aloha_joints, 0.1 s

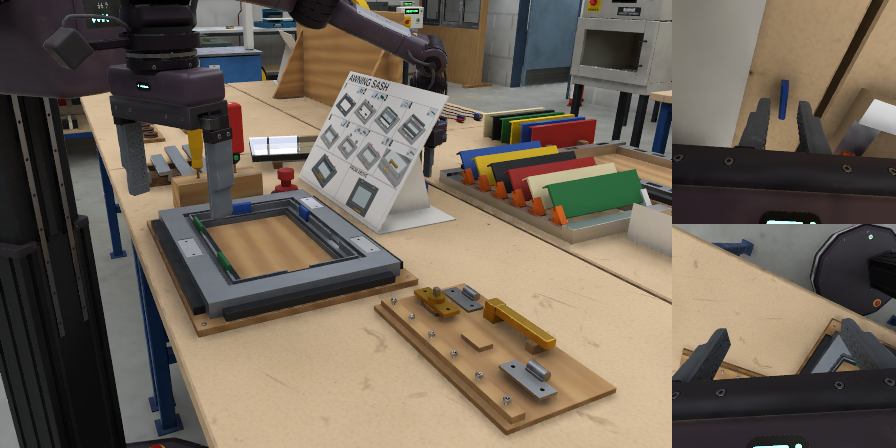R joints 133 58 -129 129 -76 16 81, 376 -243 268, 0 0 -100, -96 26 0, 110. L joints 71 57 -107 31 -62 22 40, 453 637 43, 0 0 -100, 52 86 0, 26. Torso joints 851. Base. Camera 706 -700 452, -31 87 -37, 94 33 0
[1.240, 0.992, -1.861, 0.543, -1.090, 0.376, 0.700, 0.24, 2.324, 1.016, -2.248, 2.257, -1.325, 0.276, 1.412, 1.00, 0.851, 0.000, 0.000, 0.000]

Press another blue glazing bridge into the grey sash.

[1.210, 0.960, -1.869, 0.498, -1.067, 0.398, 0.698, 0.24, 2.324, 1.015, -2.248, 2.257, -1.325, 0.277, 1.412, 1.00, 0.851, 0.000, 0.000, 0.000]
